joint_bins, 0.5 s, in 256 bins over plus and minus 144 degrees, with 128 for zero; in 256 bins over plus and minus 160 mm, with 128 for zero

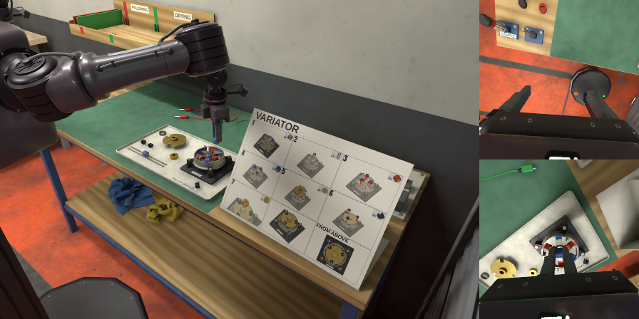R joints 108 49 -119 91 -75 11 -13, 515 -299 120, -1 0 -100, -60 -80 1, 14. L joints 8 129 -9 114 -74 36 113, 360 453 280, 0 0 -100, 0 -100 0, 110. Torso joints 717. Base. Camera -254 -843 661, 71 43 -56, 52 -86 0

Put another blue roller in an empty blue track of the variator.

126 127 128 127 130 127 128 0 128 128 128 128 128 128 128 255 128 128 128 128
